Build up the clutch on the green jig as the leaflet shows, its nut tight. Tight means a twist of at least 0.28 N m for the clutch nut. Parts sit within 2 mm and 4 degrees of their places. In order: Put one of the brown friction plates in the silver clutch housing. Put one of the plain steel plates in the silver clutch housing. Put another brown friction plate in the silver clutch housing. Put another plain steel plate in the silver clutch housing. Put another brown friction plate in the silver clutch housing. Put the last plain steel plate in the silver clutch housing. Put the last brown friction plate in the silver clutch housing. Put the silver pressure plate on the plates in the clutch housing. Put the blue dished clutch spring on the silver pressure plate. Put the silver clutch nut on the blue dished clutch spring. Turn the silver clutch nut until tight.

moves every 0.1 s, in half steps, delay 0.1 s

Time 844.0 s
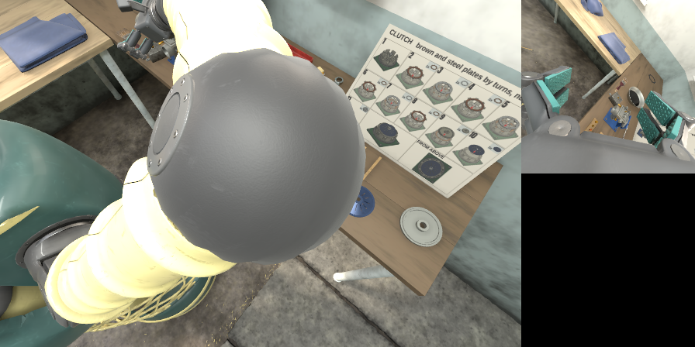C565 R415600400425549544528464589112e496532267

hold
B496500500
B485500500
B470500499
B458500498
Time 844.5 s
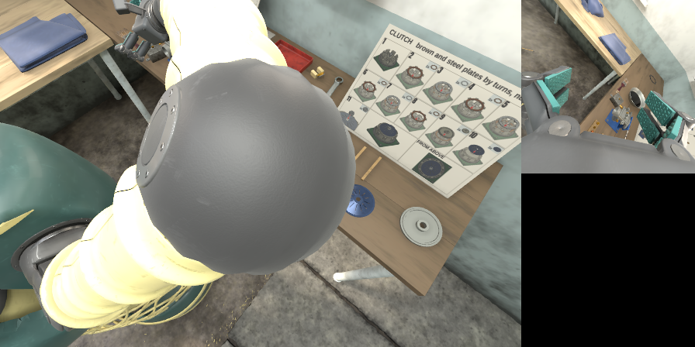C565 R412600397424549543528464589112e493532265

B449500498
B443500499
B442500499
B446500498
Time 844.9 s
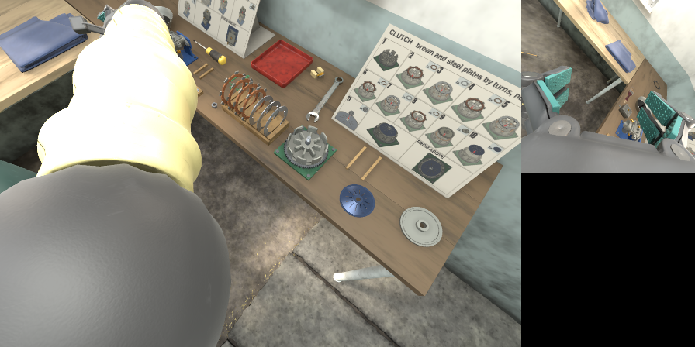C565 R395600381425549544528464589112e478532250

B453500498
B464500499
B478500499
hold
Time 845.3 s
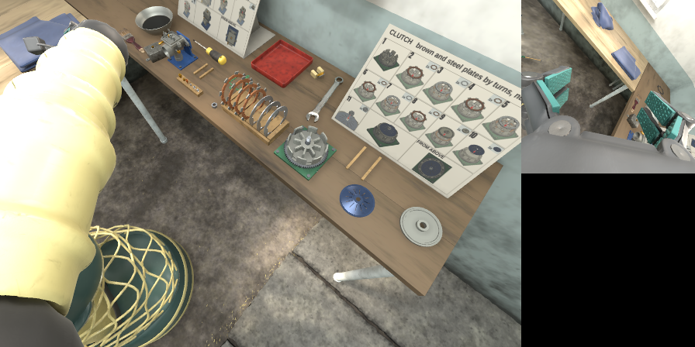C565 R382599368425549545529463589112e463532236

hold
hold
hold
hold
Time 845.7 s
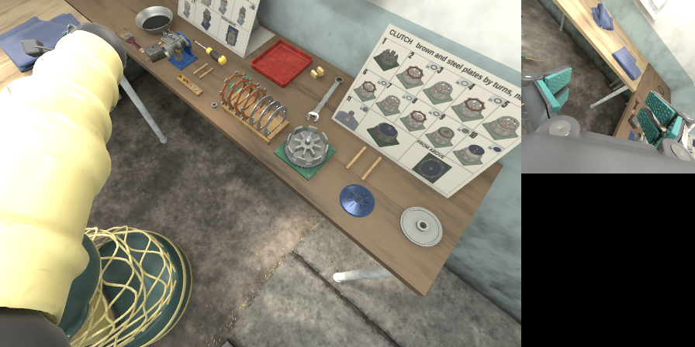C565 R381600368425549544529464589112e461532235

hold
hold
hold
R504502499500504500460
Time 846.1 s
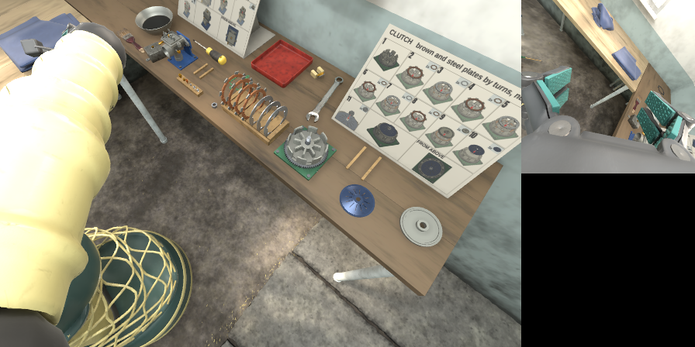C565 R381600368425549544529464589112e461532235

R515504501497510501460
R530506497496520505460
R543508497494530504460
R550510495494534506460
